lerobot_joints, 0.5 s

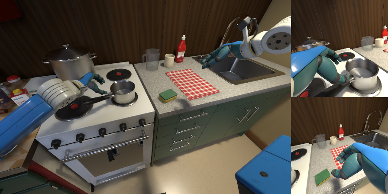R joints 63 119 -53 121 -80 41 -99, 526 -358 245, 34 58 -74, 82 -57 -7, 33, tips 15 23 124, 21 70 125, 4 71 125. L joints 42 51 -31 121 31 -65 81, 617 88 130, 37 -53 -77, -93 -18 -32, 51, tips 15 -14 124, 21 -80 125, 4 -80 125. Torso joints 570. Base. Head -12 41. Camera 135 -18 457, 74 -16 -66, -21 -98 0
{"right_j1.pos": 63.2, "right_j2.pos": 119.0, "right_j3.pos": -53.1, "right_j4.pos": 121.1, "right_j5.pos": -80.2, "right_j6.pos": 41.1, "right_j7.pos": -99.3, "right_grip.pos": 34, "right_thumb_x.pos": 15.1, "right_thumb_y.pos": 22.9, "right_thumb_z.pos": 124.0, "right_index_x.pos": 21.0, "right_index_y.pos": 70.4, "right_index_z.pos": 125.1, "right_middle_x.pos": 4.2, "right_middle_y.pos": 71.1, "right_middle_z.pos": 124.9, "left_j1.pos": 42.3, "left_j2.pos": 50.7, "left_j3.pos": -30.9, "left_j4.pos": 121.5, "left_j5.pos": 30.9, "left_j6.pos": -64.5, "left_j7.pos": 81.3, "left_grip.pos": 54, "left_thumb_x.pos": 15.2, "left_thumb_y.pos": -13.6, "left_thumb_z.pos": 124.0, "left_index_x.pos": 21.1, "left_index_y.pos": -79.7, "left_index_z.pos": 125.2, "left_middle_x.pos": 4.2, "left_middle_y.pos": -80.4, "left_middle_z.pos": 124.8, "t1.pos": 570.0, "forward.pos": 0.0, "left.pos": 0.0, "turn_left.pos": 0.0, "pan.pos": -12.0, "tilt.pos": 41.0}

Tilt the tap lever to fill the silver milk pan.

{"right_j1.pos": 63.2, "right_j2.pos": 119.0, "right_j3.pos": -53.1, "right_j4.pos": 121.0, "right_j5.pos": -80.2, "right_j6.pos": 41.1, "right_j7.pos": -99.3, "right_grip.pos": 34, "right_thumb_x.pos": 15.2, "right_thumb_y.pos": 22.8, "right_thumb_z.pos": 124.1, "right_index_x.pos": 21.0, "right_index_y.pos": 70.5, "right_index_z.pos": 125.0, "right_middle_x.pos": 4.2, "right_middle_y.pos": 71.2, "right_middle_z.pos": 124.9, "left_j1.pos": 38.8, "left_j2.pos": 47.3, "left_j3.pos": -32.9, "left_j4.pos": 125.9, "left_j5.pos": 18.0, "left_j6.pos": -74.2, "left_j7.pos": 90.0, "left_grip.pos": 54, "left_thumb_x.pos": 15.4, "left_thumb_y.pos": -13.3, "left_thumb_z.pos": 124.1, "left_index_x.pos": 21.0, "left_index_y.pos": -80.8, "left_index_z.pos": 125.1, "left_middle_x.pos": 4.2, "left_middle_y.pos": -80.3, "left_middle_z.pos": 124.8, "t1.pos": 570.0, "forward.pos": -0.2, "left.pos": 0.1, "turn_left.pos": 0.0, "pan.pos": -11.8, "tilt.pos": 41.1}
